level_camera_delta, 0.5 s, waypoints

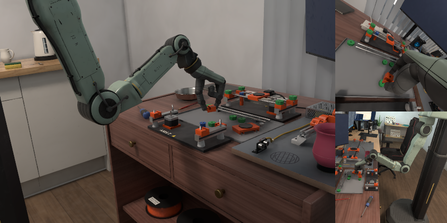R 141 326 1103, 1 100 1, 97 -1 26, 16, tips 19 31 149, 21 78 150, 9 54 76, -14 51 67. Base. Camera 412, -2 30 96, 100 6 0

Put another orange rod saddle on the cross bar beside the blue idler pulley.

R506476386499468501485t503518495i502483495m500500500r500500500 B500500501
